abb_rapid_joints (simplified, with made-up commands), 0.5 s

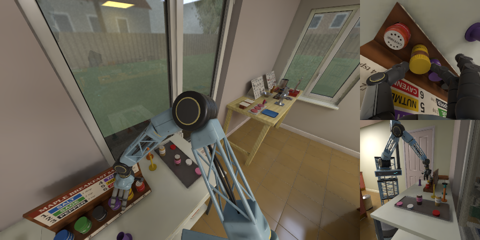R joints -33 44 39 109 -39 29 -90, 334 616 139, -5 21 -98, -100 -8 3, 51, tips 0 -39 176, 30 95 177, 0 36 178, -30 95 176. Torso joints 705. Base. Camera 28 219 928, 81 14 -57, 17 -99 0
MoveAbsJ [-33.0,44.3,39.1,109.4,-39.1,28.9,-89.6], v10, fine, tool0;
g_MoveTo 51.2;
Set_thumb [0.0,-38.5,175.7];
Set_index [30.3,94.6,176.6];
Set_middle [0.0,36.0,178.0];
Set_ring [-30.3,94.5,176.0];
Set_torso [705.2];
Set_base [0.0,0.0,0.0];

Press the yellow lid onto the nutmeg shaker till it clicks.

MoveAbsJ [-34.4,45.8,37.2,109.4,-40.6,27.0,-88.5], v40, fine, tool0;
g_MoveTo 35.8;
Set_thumb [0.0,-33.1,175.0];
Set_index [30.3,94.5,176.7];
Set_middle [0.0,27.4,176.3];
Set_ring [-30.3,95.2,176.1];
Set_base [0.2,0.0,0.0];
